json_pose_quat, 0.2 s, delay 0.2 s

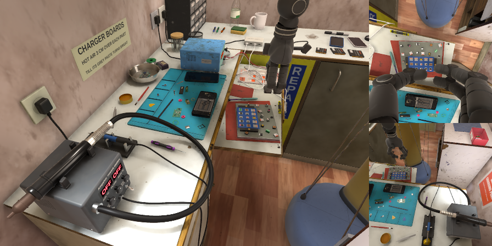R 474 -301 962, 0 0 -100, 47 88 0, 13, tips 0 -18 158, 15 17 161, -15 17 161. Base. Camera 943 228 1382, -21 -72 -66, -95 31 -4
{"arm": {"position": [0.474, -0.301, 0.962], "rotation": [0.003, 0.240, 0.971, -0.002], "gripper": 0.013, "thumb": [0.000, -0.018, 0.158], "index": [0.015, 0.017, 0.161], "middle": [-0.015, 0.017, 0.161]}, "base": [0.000, 0.000, 0.000]}

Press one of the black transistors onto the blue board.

{"arm": {"position": [0.462, -0.300, 0.933], "rotation": [0.003, 0.241, 0.971, -0.001]}}
